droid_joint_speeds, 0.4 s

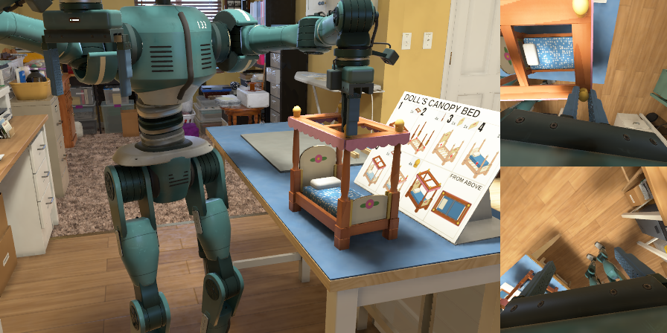R joints 115 60 -94 92 -77 107 -101, 455 -346 361, 0 0 -100, -72 -70 0, 110. L joints 93 6 -82 41 85 -98 95, 618 97 261, 0 1 -100, 87 -49 0, 18. Torso joints 492. Base. Camera 1219 -577 462, -77 56 -30, 59 81 -1

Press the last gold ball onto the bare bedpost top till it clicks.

[-0.01, -0.01, 0.00, -0.02, 0.00, 0.00, -0.01, 0.00, -0.06, 0.00, -0.01, 0.00, -0.03, 0.05, -0.01, 1.00, -0.001, 0.000, 0.000, 0.000]
